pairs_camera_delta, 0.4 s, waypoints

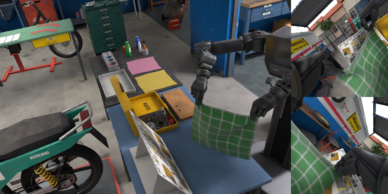R 245 25 1093, -10 94 33, -36 28 -89, 0, tips 9 34 105, 17 41 105, 3 43 107, -9 36 47, -18 35 43. L 440 81 985, -22 83 52, 86 -8 50, 0, tips 12 -34 106, 15 -44 106, 7 -42 107, -8 -36 47, -18 -35 43. Base. Camera 993, -12 -81 -57

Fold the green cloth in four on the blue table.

R: position x=-2 y=+65 z=-76 rotation rx=+7.1 ry=-13.0 rz=-1.7 thumb thumb_x=+6 thumb_y=+22 thumb_z=-9 index index_x=-1 index_y=-12 index_z=-5 middle middle_x=+1 middle_y=-12 middle_z=-6 ring ring_x=+0 ring_y=+0 ring_z=+0 little little_x=+1 little_y=-1 little_z=+1 | L: position x=+31 y=-8 z=+17 rotation rx=+6.0 ry=-11.4 rz=-13.4 grip=+1 thumb thumb_x=+4 thumb_y=-26 thumb_z=-10 index index_x=+2 index_y=+14 index_z=-6 middle middle_x=-3 middle_y=+12 middle_z=-7 ring ring_x=+0 ring_y=+1 ring_z=+1 little little_x=+0 little_y=+0 little_z=+0 | base forward=+0 left=+0 turn_left=+0.0
